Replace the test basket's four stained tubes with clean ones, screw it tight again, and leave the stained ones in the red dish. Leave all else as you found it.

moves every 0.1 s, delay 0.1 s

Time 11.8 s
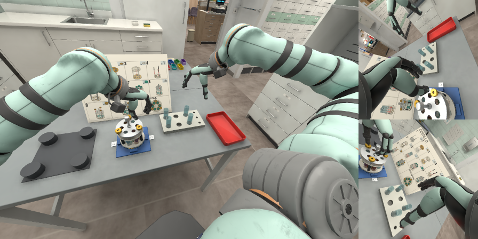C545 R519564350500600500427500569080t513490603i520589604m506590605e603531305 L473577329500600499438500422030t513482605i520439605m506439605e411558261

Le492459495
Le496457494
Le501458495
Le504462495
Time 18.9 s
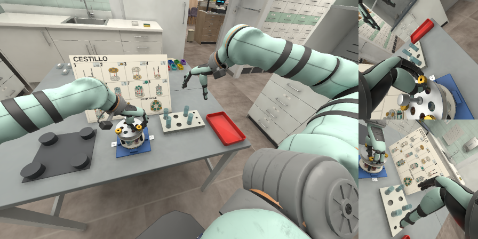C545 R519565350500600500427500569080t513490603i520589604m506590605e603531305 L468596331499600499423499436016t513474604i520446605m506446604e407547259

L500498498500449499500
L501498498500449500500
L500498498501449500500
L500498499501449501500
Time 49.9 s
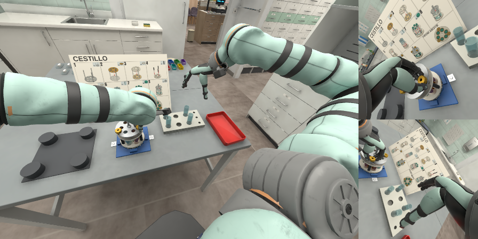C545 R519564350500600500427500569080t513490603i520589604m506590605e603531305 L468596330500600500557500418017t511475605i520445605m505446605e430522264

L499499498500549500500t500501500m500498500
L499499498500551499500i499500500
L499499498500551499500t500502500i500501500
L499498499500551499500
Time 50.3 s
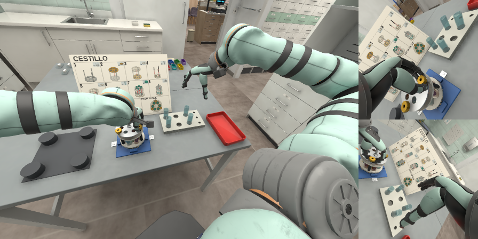C545 R519564350500600500427500569080t513490603i520589604m506590605e603531305 L468596330500600499492499400021t511477605i520444605m505444605e412531259

L500498499500551499500
L499499499500550499500
L499499499500551499500
L500499499500548498500
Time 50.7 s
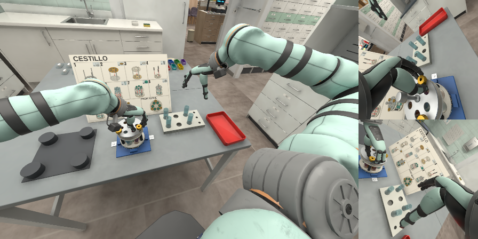C545 R519564350500600500427500569080t513490603i520589604m506590605e603531305 L467595330499600499425498434022t511478605i520444605m505444605e406546258

L501499498501530498500
hold
hold
Lt501500499
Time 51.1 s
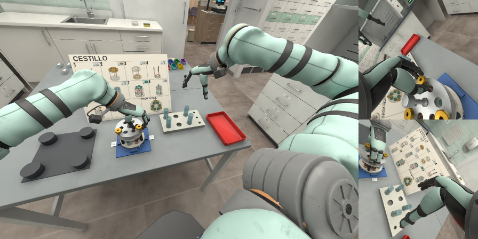C545 R519564350500600500427500569080t513490603i520589604m506590605e603531305 L468596330501600500403501474022t511478605i520444605m505443605e412554261

Lt501495499i500502500m500502500
Li500504500m500504500
Lt501495500i500504500m500504500
L499498499500499501500t501499500i499500500m500501500
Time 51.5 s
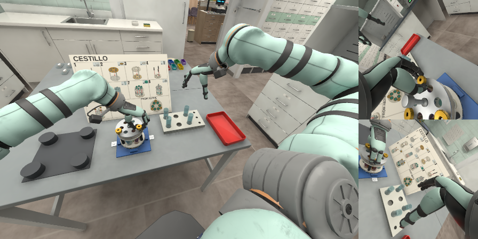C545 R519564350500600500427500569080t513490603i520589604m506590605e603531305 L468596330501600500404501474018t512476604i520445605m505445605e412554261

L499498499500495501500t501494498i499501499m500502499
L499499498500478500500t501490497i499504498m500504498
L499499498500459500500
L500498498500451500500i499506499e486461489
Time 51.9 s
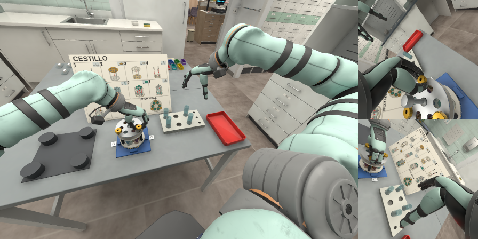C545 R519564350500600500427500569080t513490603i520589604m506590605e603531305 L467596330499600500409499459016t513474604i520445605m505446605e409552260

L500498498501450500500m500504499
L501498498501450500500
L501498498500449500500
L500498499500449500500
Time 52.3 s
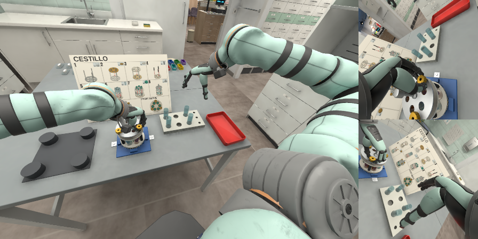C545 R519564351500600500427500569080t513490603i520589604m506590605e603531305 L468596330500600499461499408015t512474604i520446605m505446605e408533258

L500498499501449500500
L500498499501449501500
L500498499500453502500
L499498499500470501500
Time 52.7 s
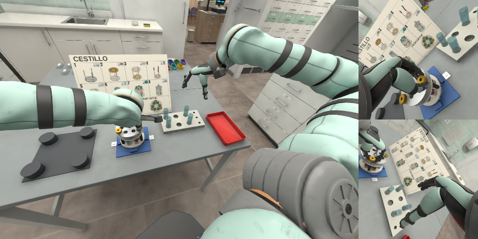C545 R519565351500600500427500569080t513490603i520589604m506590605e603531305 L468596330501600500537499407015t512474604i520446605m505446605e424522262

hold
L499498498
L499498498500500501500
hold
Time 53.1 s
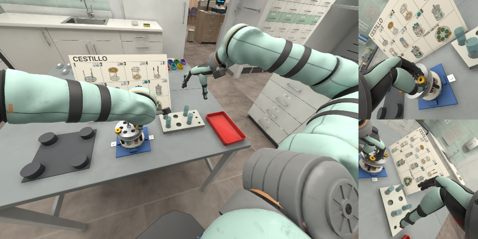C545 R519565350500600500427500569080t513490603i520589604m506590605e603531305 L467596330501600500560500420015t512475604i520447605m505447605e432520264

hold
L500498498500501500500t501493498i500503499m500502499
L499498498500505500500t500497500i500501500m500501500
L499498499500523500500t500501500i500499500m500499500
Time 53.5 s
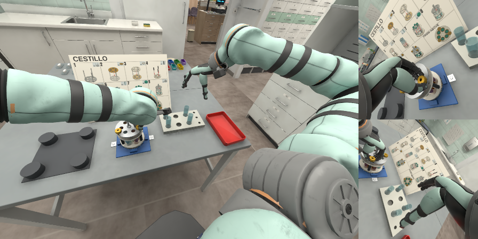C545 R519565350500600500427500569080t513490603i520589604m506590605e603531305 L468596330500600500559500419016t512475604i520446605m505446605e432520264

L499499499500541500500t500501500m500499500
L499499498500549499500t500502500i500498500m500498500
L499499498500551499500e459525488
L499498498500551499500
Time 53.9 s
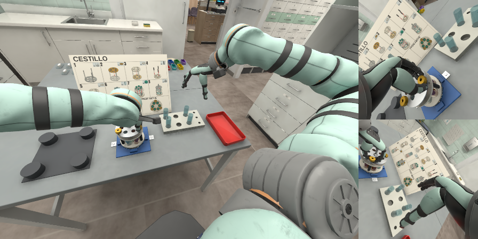C545 R519564350500600500427500569080t513490603i520589604m506590605e603531305 L468596330500600499512499401019t512477604i520445605m505445605e417526261

L500498499500551499500
L500498499501551499500
L499498499501551499500
L499499499500551499500
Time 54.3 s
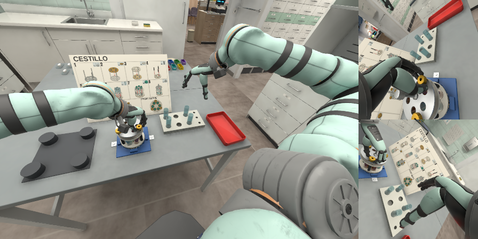C545 R519564350500600500427500569080t513490603i520589604m506590605e603531305 L467596330499600499439499421021t512477604i520443606m505444605e406539257

L500499499500547498500
L501499498500530498500
hold
L500498498
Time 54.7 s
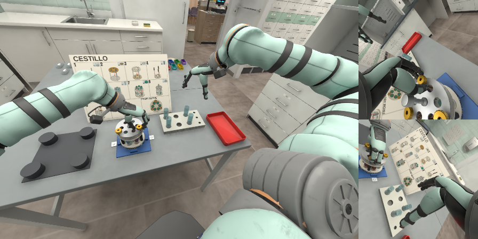C545 R519565350500600500427500569080t513490603i520589604m506590605e603531305 L468596330501600500404500473022t512478605i520443606m505444605e412553261

hold
Lt501497500i500504500m500503500
Li500502500m500501500
Lt501493499i499503499m500503499
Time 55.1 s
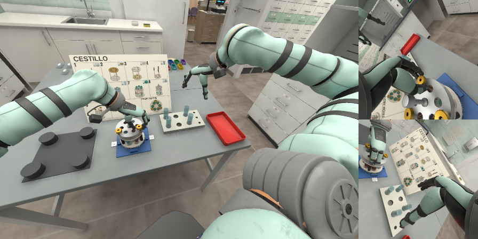C545 R519564350500600500427500569080t513490603i520589604m506590605e603531305 L468596330500600500404500474020t512477605i520444606m505444605e412553262

Lt501490497i499504498m500504498
L499498498500496500500t501490497i499505498m500505498
L499498499500477501500t501490497i499505499m500505498
L499498499500459501500
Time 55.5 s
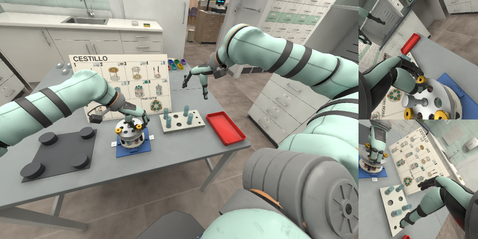C545 R519565350500600500427500569080t513490603i520589604m506590605e603531305 L468596330500600499404500471016t512474604i520446605m505445605e412552261

L500498498501451500500i499506499
L500498498501449500500e501450495
L500498498501449500500
L500498498500450500500
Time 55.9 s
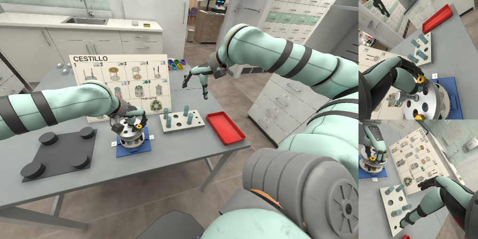C545 R519564351500600500427500569080t513490603i520589604m506590605e603531305 L468596331499600499445499417016t513474604i520446605m506446605e407537258

L500498499500450500500
L500498499501449500500
L499498499501448501500
L499498499500452501500
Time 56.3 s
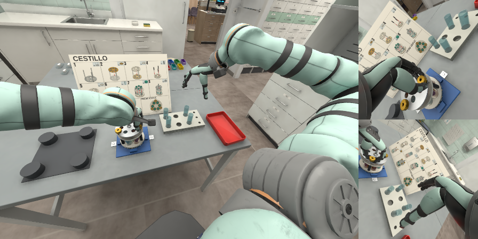C545 R519564350500600500427500569080t513490603i520589604m506590605e603531305 L468595330501600499518499402016t513474604i520446605m506446605e420522261

L500498499500471501500
L500499498500490501500
hold
hold
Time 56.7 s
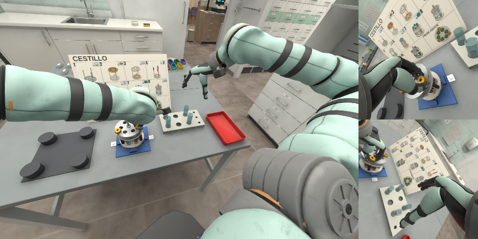C545 R519564350500600500427500569080t513490603i520589604m506590605e602531305 L467595330500600500560499420016t513474604i520447605m506446605e433518263

L499498498
Lt500495499i500502500m500502500
L500499498500501500500t499500500i500501500m500501500
L499499499500513500500t500501500i500499500m500499500e489502498
